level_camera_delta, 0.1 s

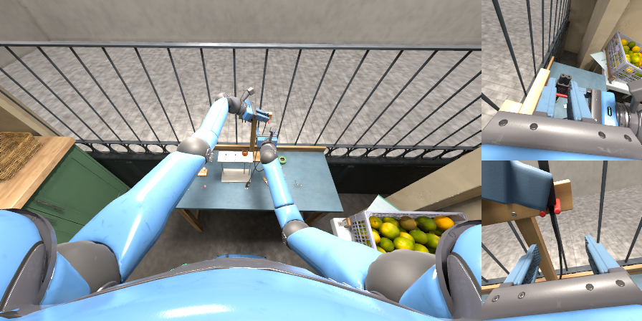R 132 626 640, 3 21 98, 100 -1 -3, 75. L 122 537 642, 88 46 10, 11 0 -99, 22. Base. Head 1 55. Camera 941, 0 82 58, 100 0 0

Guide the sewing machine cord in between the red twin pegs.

R499494474500500500509 L500500500500500500512 B500500500
